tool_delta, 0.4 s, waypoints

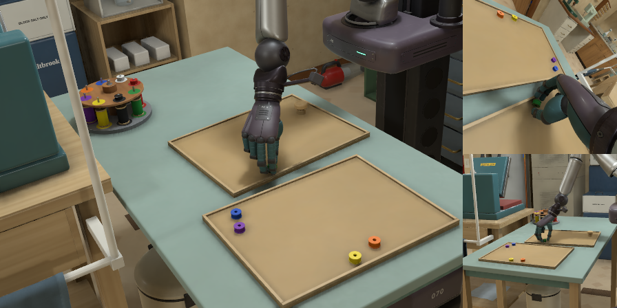R 22 692 1119, 0 100 0, -30 0 -95, 23, tips 15 28 125, 24 66 126, 6 66 125, -10 40 66, -22 39 59. Base. Camera 1501, -5 51 86, 100 10 0

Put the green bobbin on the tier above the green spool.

R500500500500500499488t500506500i500494500m500495500r500500500l500500499 B500501500
